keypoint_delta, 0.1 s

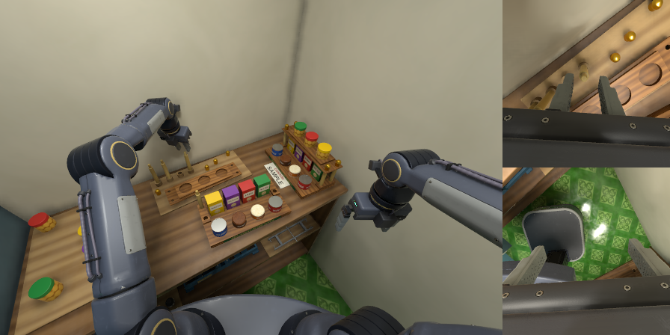R 293 494 253, 0 100 0, 100 0 -1, 110. L -287 562 646, 5 97 25, 98 0 -19, 32. Base. Head 1 46. Camera 726, 0 73 69, 100 0 0

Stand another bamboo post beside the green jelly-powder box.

R500500500 L499500503499500503499500502 B500500500
